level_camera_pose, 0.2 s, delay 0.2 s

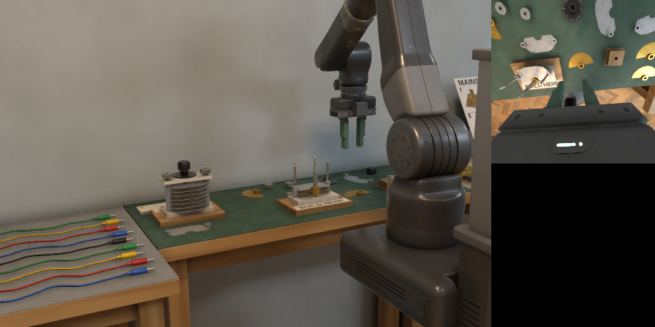R 269 346 1547, 0 100 0, 93 0 37, 34. Base. Camera 494, -1 25 97, 100 3 0
R567587637500600500593500537034 B500500500

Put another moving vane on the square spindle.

R574605639500600500587500549034
